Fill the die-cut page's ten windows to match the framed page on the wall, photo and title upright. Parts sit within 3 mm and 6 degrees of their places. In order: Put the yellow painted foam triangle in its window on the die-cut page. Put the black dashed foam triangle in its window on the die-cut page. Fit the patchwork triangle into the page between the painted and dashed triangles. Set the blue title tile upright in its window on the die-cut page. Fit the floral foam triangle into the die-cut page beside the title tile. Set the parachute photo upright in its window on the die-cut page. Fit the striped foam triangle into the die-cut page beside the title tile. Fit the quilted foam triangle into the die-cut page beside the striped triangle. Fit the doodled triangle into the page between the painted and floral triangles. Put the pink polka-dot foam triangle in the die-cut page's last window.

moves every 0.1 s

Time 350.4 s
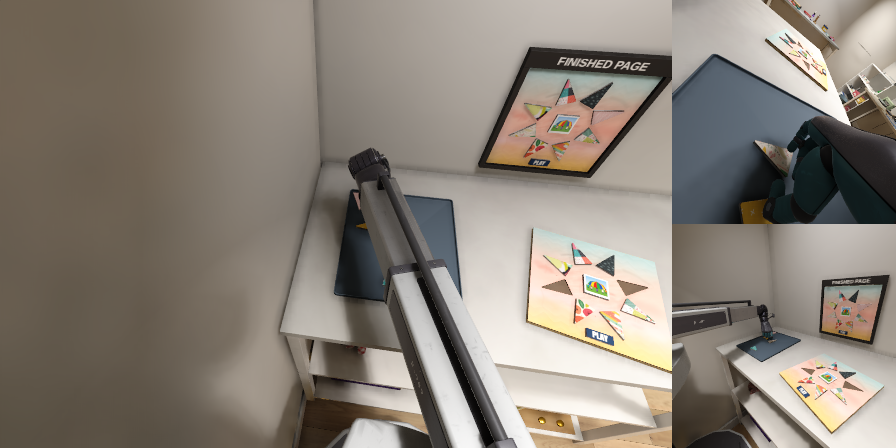C552 R540690390494600504585507448022t516520606i516578606m506536587r491531578l482532570e522635375

R506497486495500492500i500499499
R503499495498500497500
hold
hold
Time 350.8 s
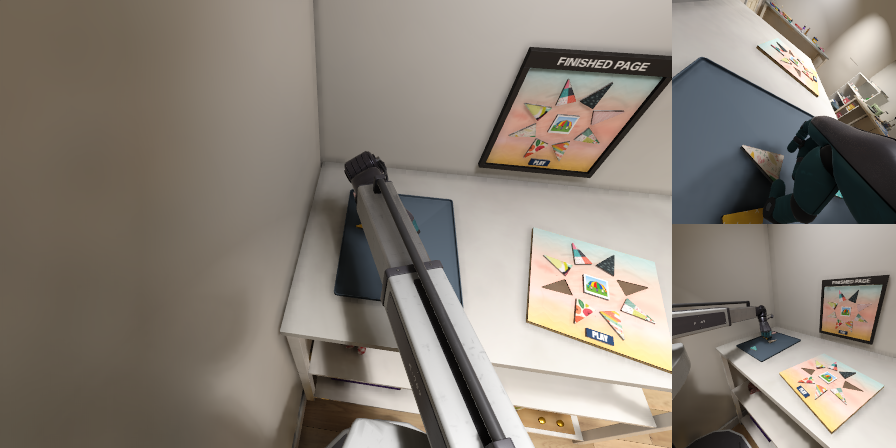C552 R542689387500600500585501448022t516520606i516577605m506536587r491531578l482532570e521637374

R506507504
R510514507499501500500
R508514506
R503511503t500501499i500499500
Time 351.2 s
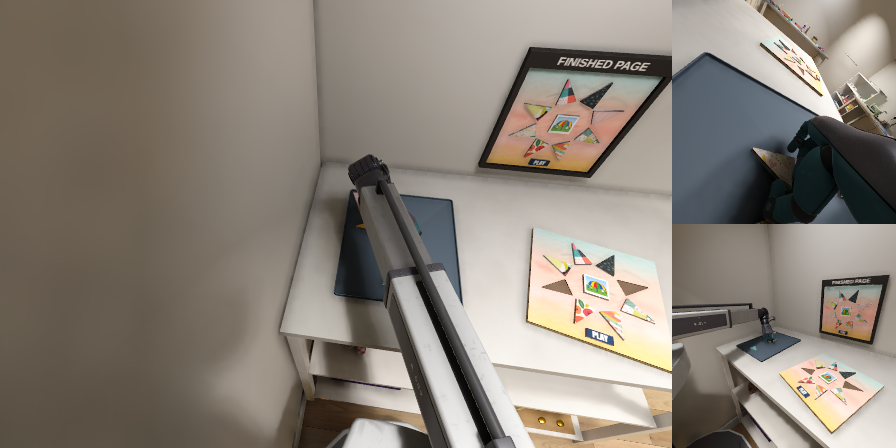C552 R544694389500600499585500447022t516520606i516577605m506536587r491531578l482532570e523641377

R501509500t501504498i501496500
R501506500
R501503500t501505499i500496500
Rt501505500i500496501
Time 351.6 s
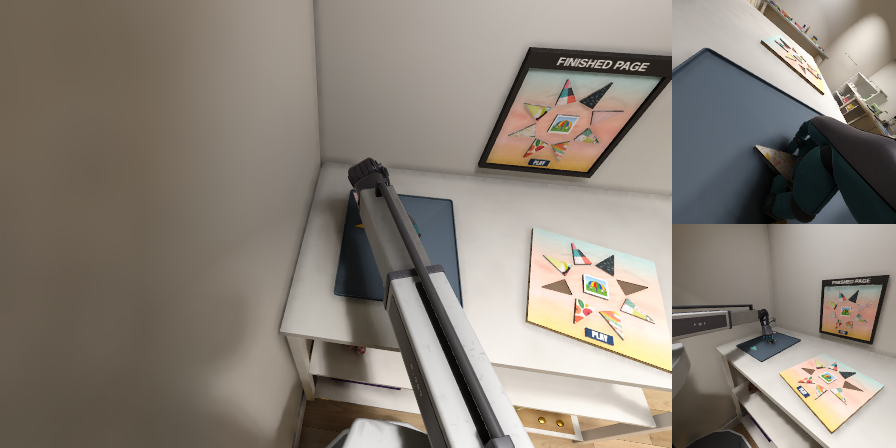C552 R544696389500600499585500447015t517525604i517573604m506536587r491531578l482532570e523643377

hold
Ri500496501
R501501501t499499500i500499500m500500499r500500499
Rt500501499i501496499m500499496r500499496l501500498
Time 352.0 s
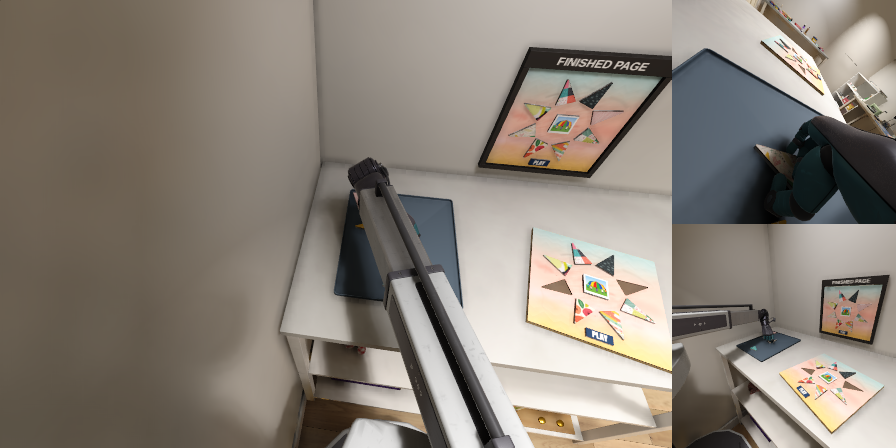C552 R544696389500600499585499447014t517526604i517572605m507536587r491531578l482532570e522643377

R501500501t500503498i501495498m500498496l502499496
R501499500t501505498i501495499m500498496r500499496
R501496500t500504499m500498496r500499496l502500496
R501492500t500502499i500498500m500498496r500499496l501499496
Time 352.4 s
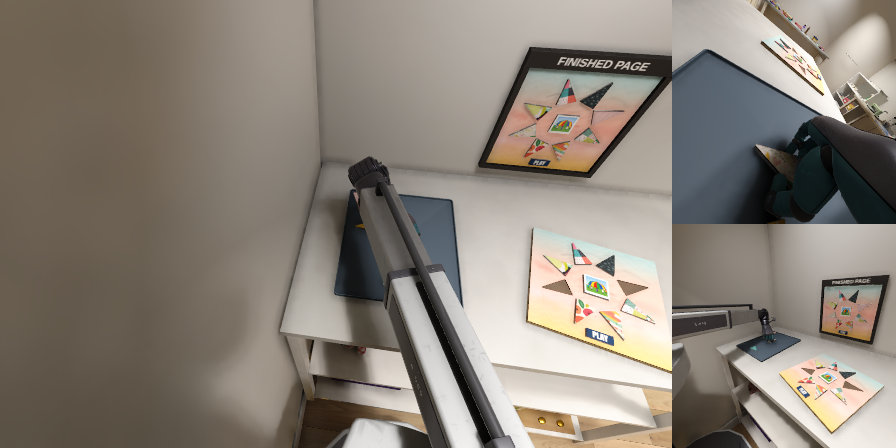C552 R544695389500600500585500447012t517526604i518571604m507534581r491530574l483531565e523642377

R501485500i500499500m500499496r500499496l501500497
R501481500m500500497r500499496
R501487500r500500497
Ri500498500l500500501
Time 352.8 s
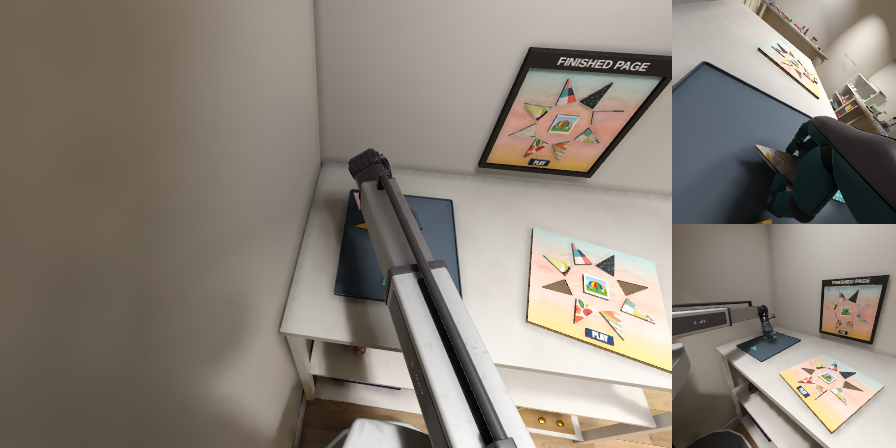C552 R544689389500600500585500447012t517526604i517572605m507533578r492529571l483531562e523637377

hold
hold
R516496494506491499500
R532493487511483499500
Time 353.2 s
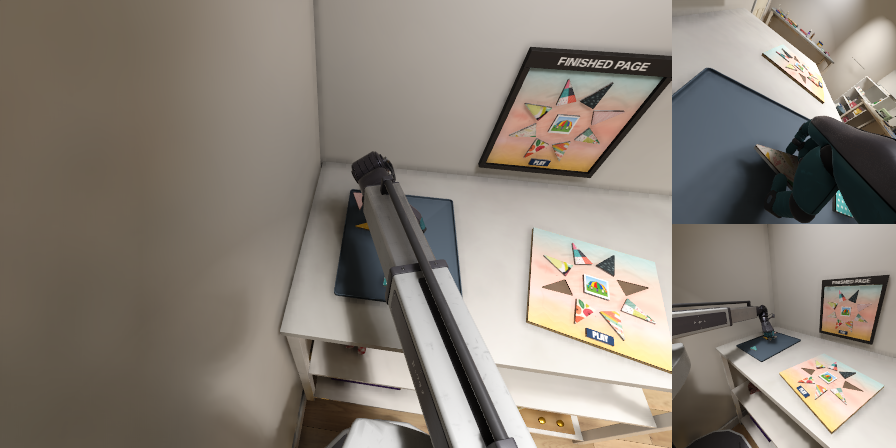C552 R547688388500600503588501452012t517526604i517572605m507533578r492529571l483531562e524636372

R539495483512479498500
R540499483512477496500t500503500i500496499r500500498
R541500483509476494500t501504499m500500499r500500497l501500500
R542499482505476493500i501495498m500500497r500500496l501500499
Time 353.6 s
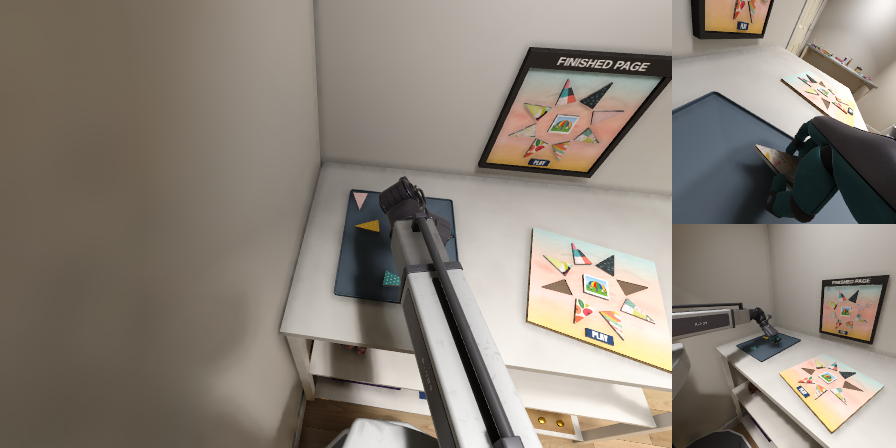C552 R564687382501598519599502484012t517526604i517571605m507533577r492529570l483531562e537636349

R543499483499476494500t501505499m500499496l501500497
R542500484493477495500t500506499i501495498m500499496r500499496
R542500485489477497500t500506498m500499496r500500496l501500498
R542500487489477499500m500500497r500500496l501500498
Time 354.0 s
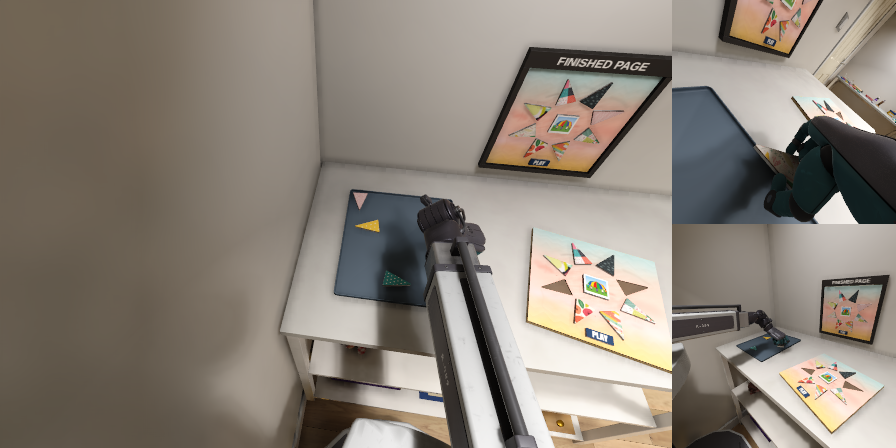C552 R582687375502599511598496520011t518526605i517570605m507532573r492529567l483531559e553636335

R545500490491476500500m500500497
R547500493494475500500
R549500492497474499500
R550500489500474499500
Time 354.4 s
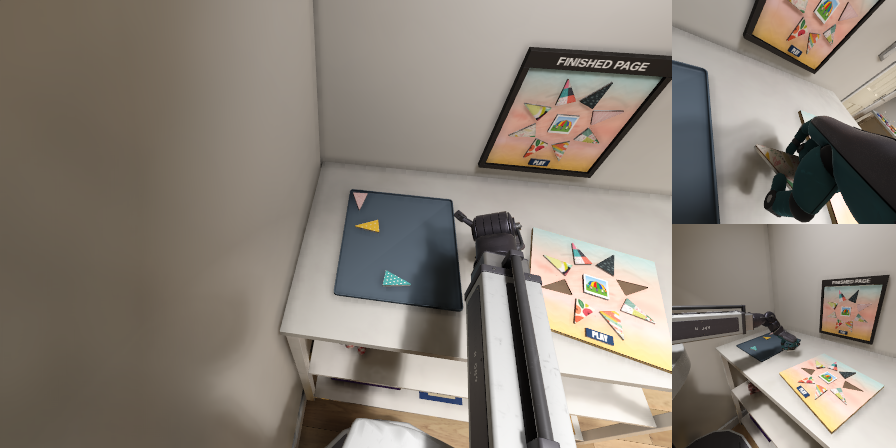C552 R604687370500600501580499559011t518526604i517570605m507532570r492529565l483531557e574635328

R550500485501474500500
R549500482501474500500
R548500480501474499500
R547500478501474499500
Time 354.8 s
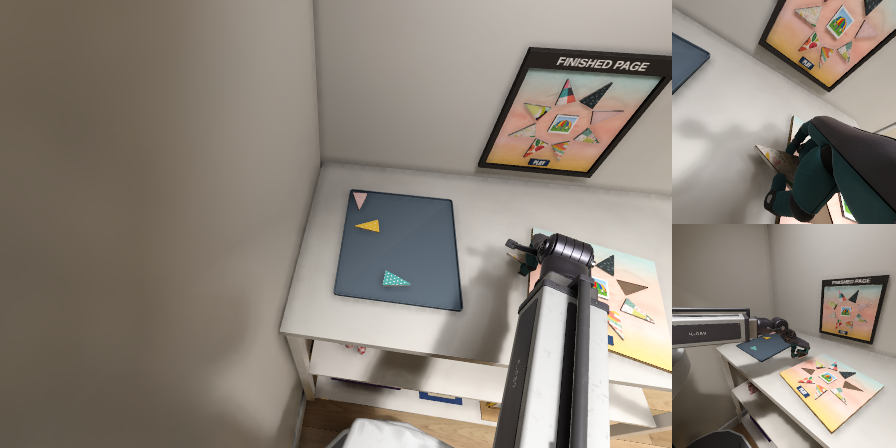C552 R625687362500600502551498586011t518526604i517570605m507532570r492529565l483531557e598635316

R542500474501474498500
R537501471501475498500
R532507475500478499500
R526512482499481500500
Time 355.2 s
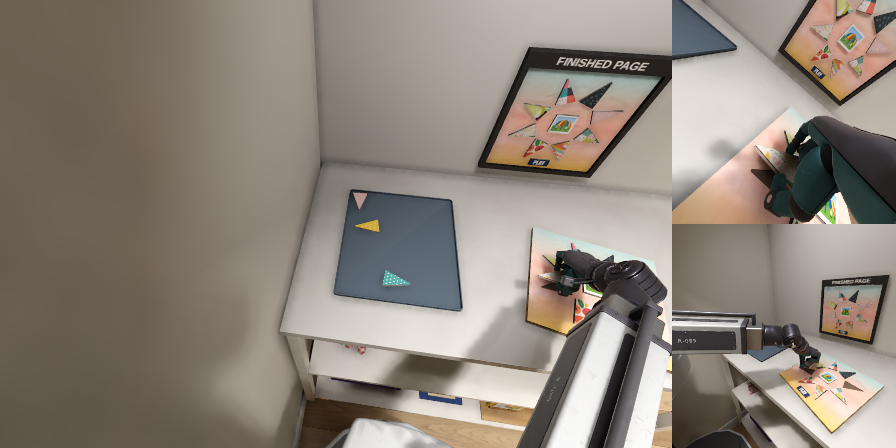C552 R639688351501600503522496598011t518526604i517570605m507532570r492529565l483531557e619636305

R515509491499489500500
R506503498
R501500500500499500500r500500498
Rt500503499i500498500m500500502l500500502
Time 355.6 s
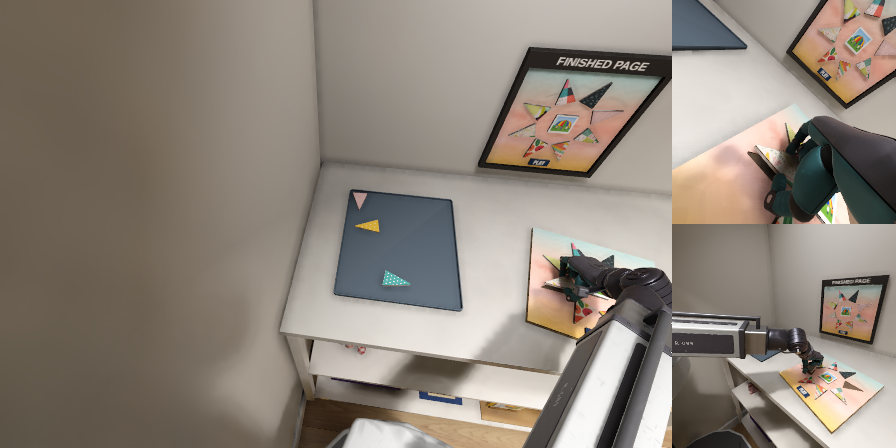C552 R643690349500600503511497599011t518526604i517570605m507532570r492529565l483531557e625638303

R500500501m500500504r499501501l500500504
Rm500501506r499501503l500501505
Rm500501505r499501503l501501505
Rm500501504r500500502
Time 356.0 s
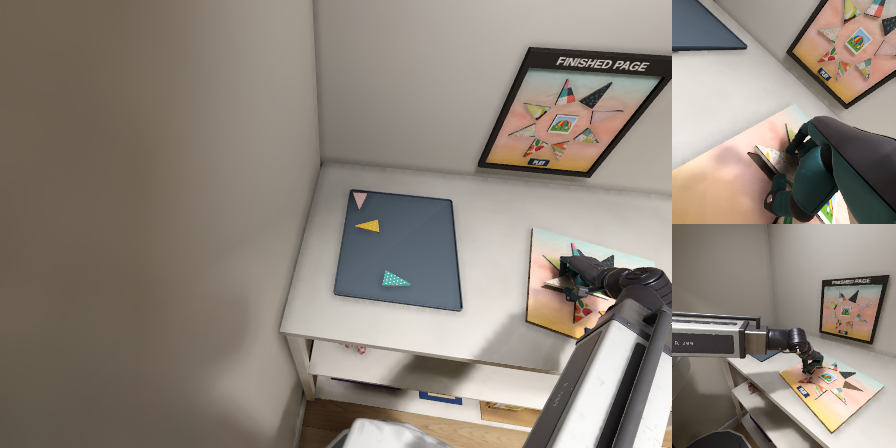C552 R643690349500600503511497599011t518526604i517571605m507533576r492530569l483531561e625638303

R500501501499500500500
hold
hold
hold
R500503500500499500500
